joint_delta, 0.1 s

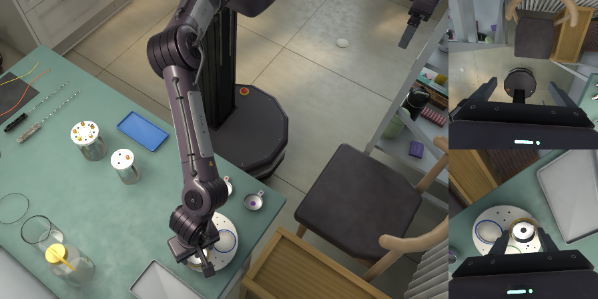R joints -56 115 2 54 -46 42 109, 376 -716 875, 0 0 -100, -41 -91 0, 61. L joints 131 -3 -119 65 -84 49 149, 532 -7 1146, 0 0 -100, 0 -100 0, 110. Torso joints 721. Camera 603 -897 1853, -30 41 -86, 81 59 -1

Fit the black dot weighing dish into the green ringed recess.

R499500500500500500500485
